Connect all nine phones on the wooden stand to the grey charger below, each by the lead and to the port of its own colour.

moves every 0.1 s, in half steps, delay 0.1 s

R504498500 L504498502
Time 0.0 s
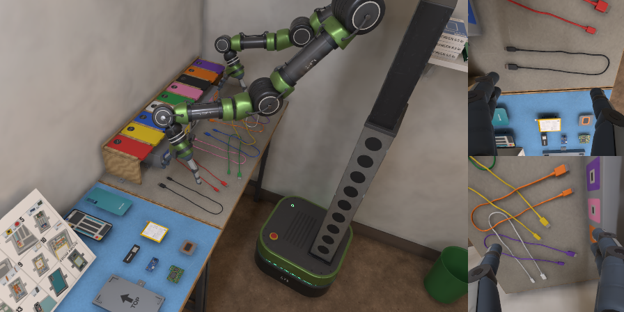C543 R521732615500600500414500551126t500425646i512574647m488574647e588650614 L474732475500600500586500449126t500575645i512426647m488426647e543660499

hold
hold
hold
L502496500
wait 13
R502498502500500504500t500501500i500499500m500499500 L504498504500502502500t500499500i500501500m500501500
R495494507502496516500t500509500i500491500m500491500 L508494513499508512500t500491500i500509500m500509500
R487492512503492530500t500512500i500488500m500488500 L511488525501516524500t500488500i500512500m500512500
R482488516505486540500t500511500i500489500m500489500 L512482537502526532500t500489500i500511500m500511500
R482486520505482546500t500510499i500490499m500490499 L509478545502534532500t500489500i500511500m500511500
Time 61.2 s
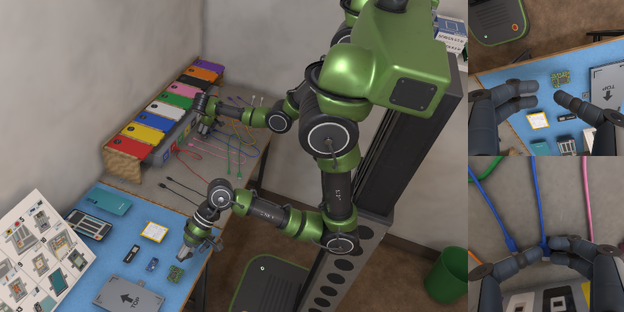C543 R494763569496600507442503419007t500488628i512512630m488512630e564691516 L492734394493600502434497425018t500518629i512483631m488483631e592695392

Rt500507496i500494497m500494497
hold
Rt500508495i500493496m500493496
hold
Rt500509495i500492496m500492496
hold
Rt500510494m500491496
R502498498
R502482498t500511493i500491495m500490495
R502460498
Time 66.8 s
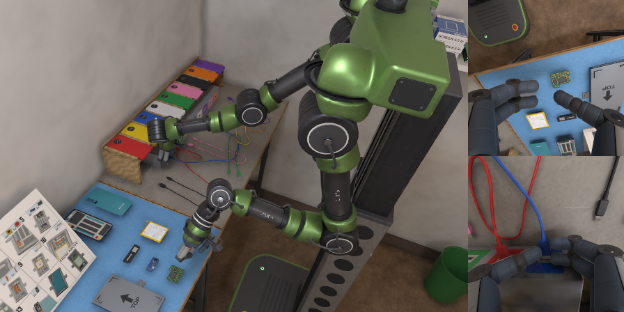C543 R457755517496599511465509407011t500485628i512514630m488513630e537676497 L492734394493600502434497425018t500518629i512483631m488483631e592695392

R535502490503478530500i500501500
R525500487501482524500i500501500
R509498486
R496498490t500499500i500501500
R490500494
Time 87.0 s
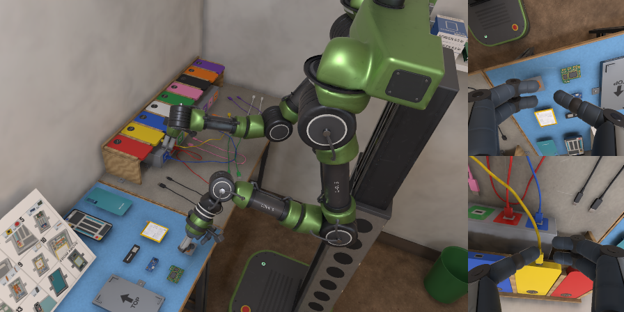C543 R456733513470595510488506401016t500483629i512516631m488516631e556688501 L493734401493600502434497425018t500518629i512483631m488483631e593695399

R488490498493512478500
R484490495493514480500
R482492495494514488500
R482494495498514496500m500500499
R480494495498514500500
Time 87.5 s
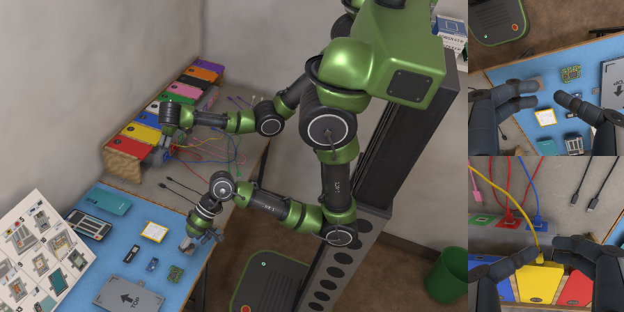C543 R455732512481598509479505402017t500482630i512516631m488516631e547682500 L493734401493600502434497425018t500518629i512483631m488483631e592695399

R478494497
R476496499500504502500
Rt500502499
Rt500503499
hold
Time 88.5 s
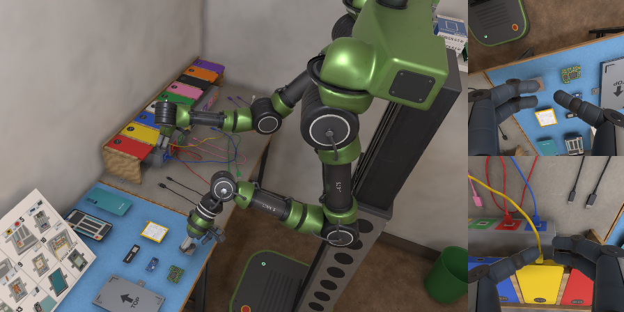C543 R454732511482598510474505404016t500483629i512516631m488516630e544680499 L494733401492600502434497425018t500518629i512483631m488483631e592695399

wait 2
R490498502t500501501
R504496504t500498502i500503500m500503501
R512482502t500496501i500504500m500504500
R520462499t500495501
R549448486m500502500
R581446473500500500500t500498500
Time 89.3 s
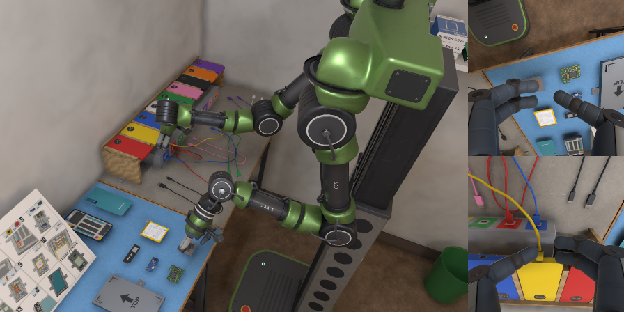C543 R455728511481598509475504403023t500480630i512519631m488519630e548683499 L492734401493600502434497425018t500518629i512483631m488483631e592695399

R598458489500504500500
R597472523498506498500t500504499i500497500m500498500
R584486569496510496500t500503498i500498499m500499499
R568496606496514494500t500509495i500494497m500494497
R560502628496516492500t500501500i500499500m500499500
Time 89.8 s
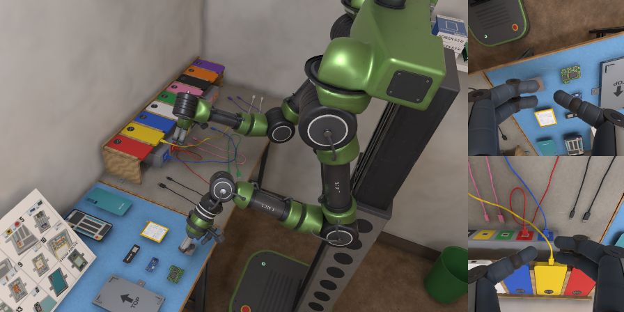C543 R473722515482598509472503404020t500481629i512518630m488519630e562691503 L493734401493600503434497425018t500518629i512483631m488483631e592695399

R557502636496518492500t500507497i500494498m500495498
R559502636498516492500t500499503i500500502m500500502
R559500636498516494500t500502500i500498500m500498500
R559502636498516494500t500497502i500501501m500500501
R557506638498518494500t500498501m500500501
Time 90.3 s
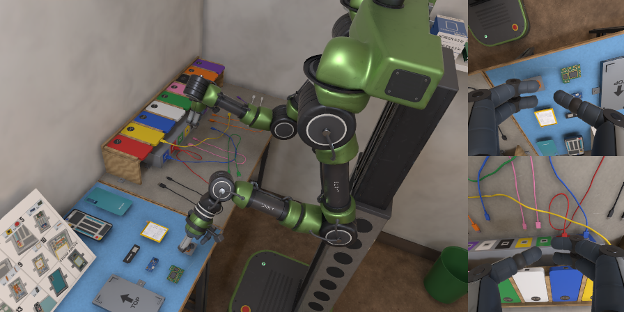C543 R485722543488599508461503408012t500486628i512515630m488515630e567693512 L493734401493600502434497425018t500518629i512483631m488483631e593695399

R557512638498518492500
R555520636498518492500
R554534630498516494500
R550552622498514494500
R541582591498510496500
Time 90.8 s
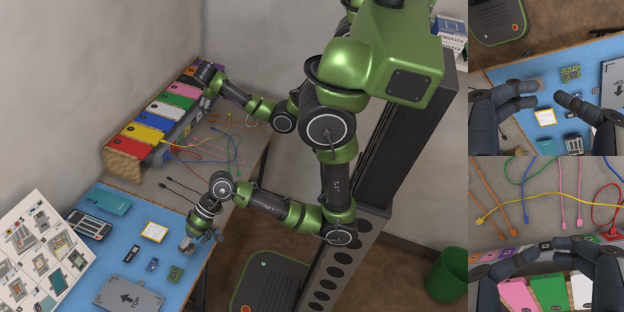C543 R496727571494600507450503413014t500484629i512515630m488516631e568693521 L493734401493600502434497425018t500518629i512483631m488483631e593695399

R526610557500508498500
R515626525
R508628506
R504612500
R502590498
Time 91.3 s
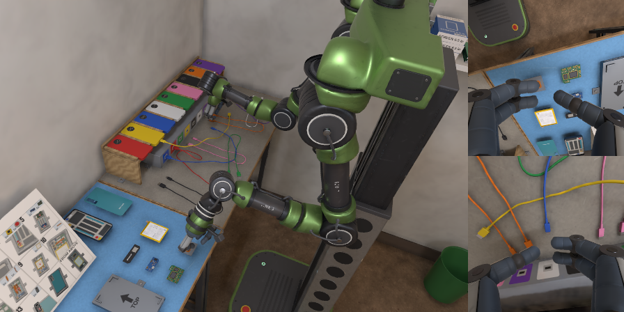C543 R500750581496600506446503416014t500484629i512515630m488516631e570693523 L493734401493600502434497425018t500518629i512483631m488483631e593695399

R502558498
hold
hold
hold
hold
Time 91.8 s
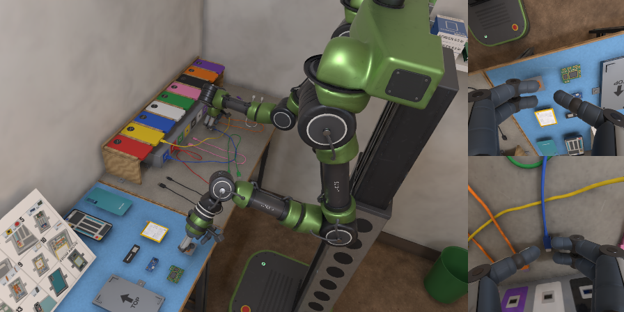C543 R500759581495600507446503416014t500484629i512515630m488516631e569693523 L493734401493600502434497425018t500518629i512483631m488483631e593695399

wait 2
R500508498500496500500
R500516498500492498500
R500520498500492498500
R500516498
R500510498
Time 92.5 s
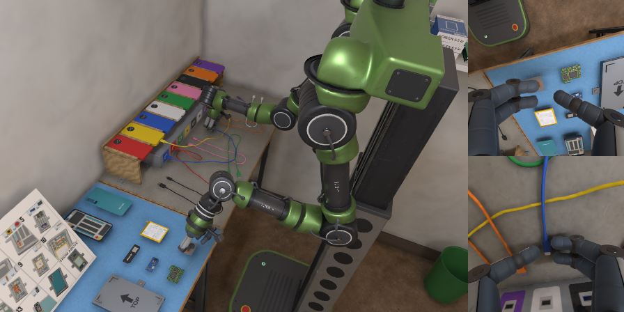C543 R500762580496600506449504414014t500484629i512515630m488516631e569693523 L493734401493600502434497425018t500518629i512483631m488483631e593695399

hold
hold
R502500500t500504500i500496500m500496500
Rt500505500m500495500
Rt500505500i500496500m500495500
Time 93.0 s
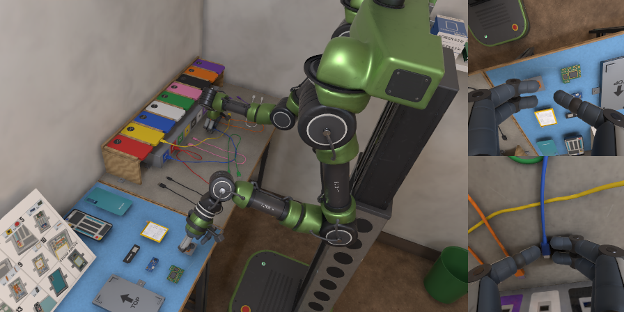C543 R500763580496600506450504414009t500486629i512512630m488513631e569692523 L493734401493600502434497425018t500518629i512483631m488483631e593695399

Rt500505500i500495500m500495500
Rt500503498i500498499m500497498
hold
Rt500504497i500497498m500496498
Ri500497499
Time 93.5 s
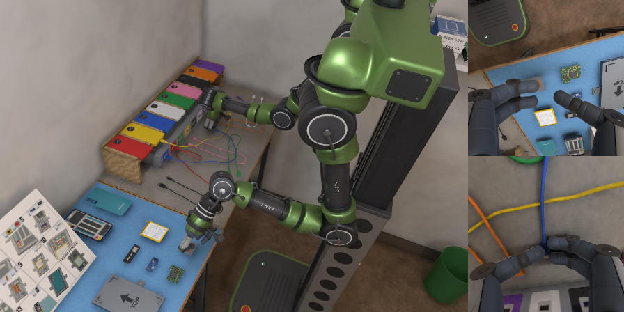C543 R500763580496600506450504414003t500490628i512510630m488510630e569692523 L493734401493600502434497425018t500518629i512483631m488483631e593695399

Rt500503499m500496499
Rt500504498i500496498
Rm500495498
Rt500505498i500495498m500495497
hold
R506492500
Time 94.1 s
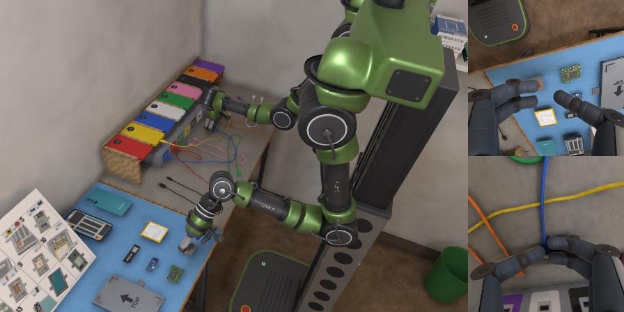C543 R500763580496600507450504414003t500490628i512510630m488510631e569692523 L493734401493600502434497425018t500518629i512483631m488483631e593695399

R512476500500504500500t500506497i500494497m500493497
R528460505500514500500
R548450508500528502500t500508495i500494497m500493497
R568452510500538502500
R582460509500544500500t500510494i500493496m500493496
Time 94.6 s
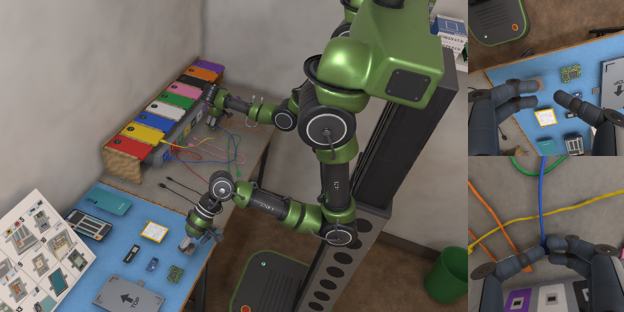C543 R506756581496600507439503420003t500490629i512510630m488510631e573694522 L493734401493600502434497425018t500518629i512483631m488483631e593695399

R590468505500544500500
R600478497500544500500t500511493m500492495
R604488488500536500500
R607500474500526498500t500512492i500492495m500491495
R605510462500516498500
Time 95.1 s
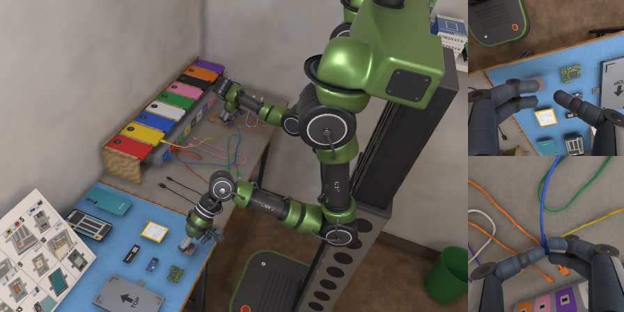C543 R526752581498600508420503440003t500490629i512510630m488510631e585698518 L493734401493600502434497425018t500518629i512483631m488483631e592695399

R602520451500506498500
R594528447500500500500t500513491i500490495m500490494
R582538449
R563544460500496500500t500514490i500490494m500489494
R543546473
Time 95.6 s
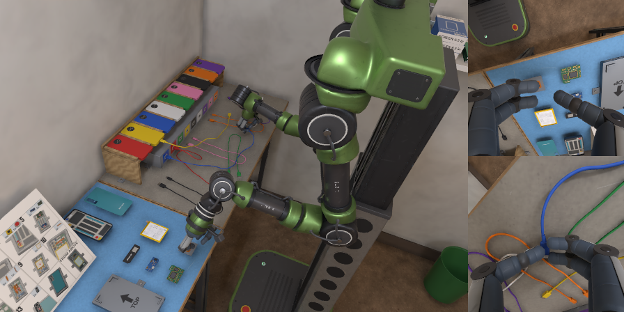C543 R543757572498600508419503442003t500490629i512510631m488510631e601700507 L493734401493600502434497425018t500518629i512483631m488483631e592695399

R525536485t500508495i500494497m500494497
Rt500499500i500499500m500499500
Rt500498500i500502500m500502500
R502502498t500497500i500503500m500503500
Rt500496500i500505500m500505500
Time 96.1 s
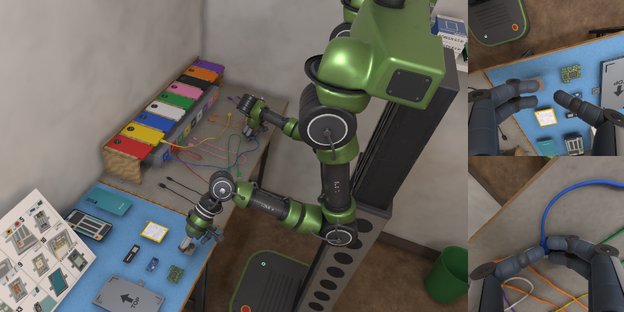C543 R547763569498600508419503441004t500489629i512510631m488510631e604700505 L493734401493600502434497425018t500518629i512483631m488483631e592695399

Rt500494500i500506500m500506500
Rt500495500
hold
hold
hold
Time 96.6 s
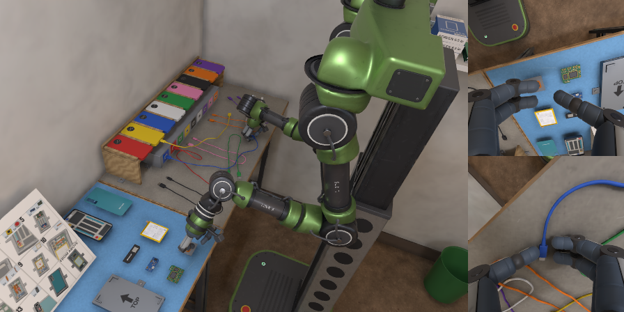C543 R547763569498600508419503441017t500483629i512516631m488516631e604700505 L493734401493600502434497425018t500518629i512483631m488483631e592695399

R500494500
R502482500
R502478500
R502482498
hold
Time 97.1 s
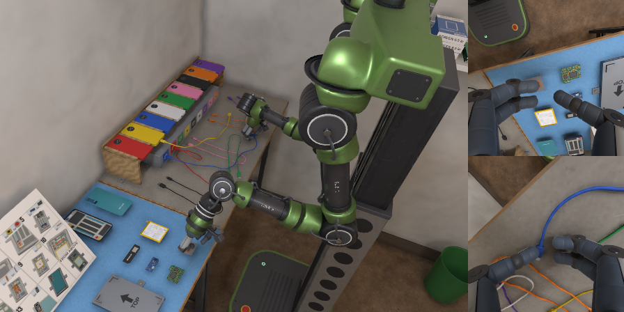C543 R547761569498600508419503441017t500482629i512517631m488517631e604700505 L493734401493600502434497425018t500518629i512483631m488483631e592695399

hold
hold
hold
hold
hold
